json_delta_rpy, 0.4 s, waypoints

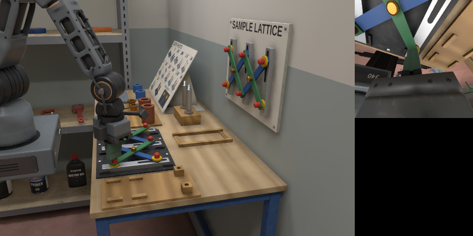R 342 -144 57, 0 0 -100, 54 -84 0, 0. Base. Camera 298 -921 440, 26 90 -34, 96 -28 0

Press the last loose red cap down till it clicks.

{"arm": {"position": {"x": -0.1, "y": 0.0, "z": -10.3}}}
